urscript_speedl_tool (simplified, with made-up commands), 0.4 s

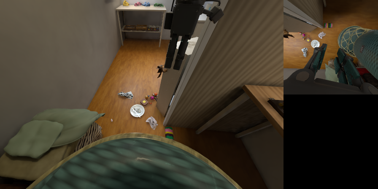R 113 177 305, 1 100 0, -34 0 -94, 34. Base. Head 15 50. Camera 1158, 0 77 64, 100 0 0

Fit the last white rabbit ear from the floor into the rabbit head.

speedl(in_tool([-0.001, 0.000, 0.000, 0.00, 0.00, 0.00]), a=5)
rq_move(178)
set_base([-0.062, -0.008, 0.660])
set_head([0.00, 0.00])
